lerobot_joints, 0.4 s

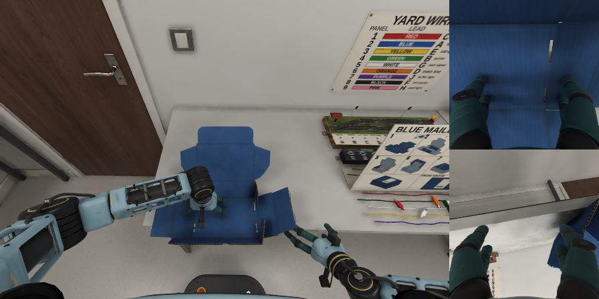R joints 10 78 -87 127 -46 -50 36, 294 -262 850, 72 13 -68, 0 98 19, 111, tips 19 -64 131, 19 63 131, -19 63 132, -19 -64 131. L joints 38 27 -78 96 41 -80 -22, 372 70 815, 3 0 -100, 0 100 0, 112, tips 18 66 131, 19 -66 131, -19 -66 131, -19 66 131. Torso joints 812. Base. Head 1 53. Camera 124 0 1504, 60 1 -80, 2 -100 0
{"right_j1.pos": 9.5, "right_j2.pos": 78.2, "right_j3.pos": -86.9, "right_j4.pos": 126.7, "right_j5.pos": -46.3, "right_j6.pos": -49.6, "right_j7.pos": 36.4, "right_grip.pos": 99, "right_thumb_x.pos": 18.8, "right_thumb_y.pos": -63.6, "right_thumb_z.pos": 131.3, "right_index_x.pos": 18.6, "right_index_y.pos": 63.5, "right_index_z.pos": 131.4, "right_middle_x.pos": -18.6, "right_middle_y.pos": 62.5, "right_middle_z.pos": 131.7, "right_ring_x.pos": -18.6, "right_ring_y.pos": -63.6, "right_ring_z.pos": 131.5, "left_j1.pos": 37.9, "left_j2.pos": 27.5, "left_j3.pos": -78.0, "left_j4.pos": 96.1, "left_j5.pos": 41.3, "left_j6.pos": -80.4, "left_j7.pos": -22.4, "left_grip.pos": 100, "left_thumb_x.pos": 18.4, "left_thumb_y.pos": 66.2, "left_thumb_z.pos": 131.1, "left_index_x.pos": 18.6, "left_index_y.pos": -65.9, "left_index_z.pos": 130.9, "left_middle_x.pos": -18.6, "left_middle_y.pos": -66.0, "left_middle_z.pos": 131.1, "left_ring_x.pos": -18.6, "left_ring_y.pos": 66.0, "left_ring_z.pos": 130.9, "t1.pos": 811.9, "forward.pos": 0.0, "left.pos": 0.0, "turn_left.pos": 0.0, "pan.pos": 0.9, "tilt.pos": 53.3}

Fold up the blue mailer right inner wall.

{"right_j1.pos": 23.1, "right_j2.pos": 82.7, "right_j3.pos": -82.9, "right_j4.pos": 131.6, "right_j5.pos": 0.3, "right_j6.pos": -31.1, "right_j7.pos": 7.9, "right_grip.pos": 59, "right_thumb_x.pos": 18.8, "right_thumb_y.pos": -44.1, "right_thumb_z.pos": 135.2, "right_index_x.pos": 18.6, "right_index_y.pos": 35.0, "right_index_z.pos": 136.0, "right_middle_x.pos": -18.6, "right_middle_y.pos": 34.2, "right_middle_z.pos": 135.6, "right_ring_x.pos": -18.6, "right_ring_y.pos": -35.1, "right_ring_z.pos": 136.1, "left_j1.pos": 37.6, "left_j2.pos": 27.4, "left_j3.pos": -78.4, "left_j4.pos": 95.6, "left_j5.pos": 40.9, "left_j6.pos": -79.4, "left_j7.pos": -22.8, "left_grip.pos": 90, "left_thumb_x.pos": 18.6, "left_thumb_y.pos": 60.0, "left_thumb_z.pos": 133.5, "left_index_x.pos": 18.6, "left_index_y.pos": -61.8, "left_index_z.pos": 132.5, "left_middle_x.pos": -18.6, "left_middle_y.pos": -65.0, "left_middle_z.pos": 131.9, "left_ring_x.pos": -18.6, "left_ring_y.pos": 65.3, "left_ring_z.pos": 131.7, "t1.pos": 811.4, "forward.pos": 0.0, "left.pos": -0.1, "turn_left.pos": 0.0, "pan.pos": 0.8, "tilt.pos": 53.3}
